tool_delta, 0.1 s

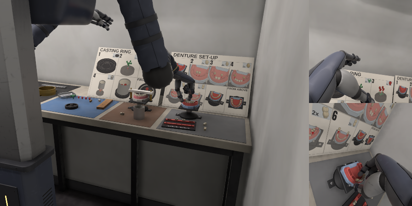R 151 322 1062, 12 98 -16, 95 -6 32, 8, tips 15 30 124, 15 64 126, 7 42 70, -9 40 62, -21 39 56. L -221 15 1253, 81 55 18, 2 29 -96, 96, tips 15 12 123, 21 -106 124, 4 -106 125, -13 -107 122, -28 -104 102. Base. Camera 410, 1 31 95, 100 -3 0

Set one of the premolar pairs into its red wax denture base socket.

R500500500500500500501t500499500i500501500m500500502r500500503l500500502 L500500500 B500500500
